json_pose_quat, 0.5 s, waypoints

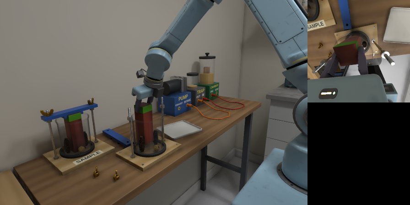R 573 72 178, 36 0 -93, 1 -100 1, 46. Base. Camera 32 588 406, 67 -68 -28, -72 -69 -4
{"arm": {"position": [0.573, 0.072, 0.178], "rotation": [0.002, 0.983, 0.003, 0.182], "gripper": 0.046}, "base": [0.000, 0.000, 0.000]}

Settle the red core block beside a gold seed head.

{"arm": {"position": [0.568, 0.072, 0.183], "gripper": 0.038}}
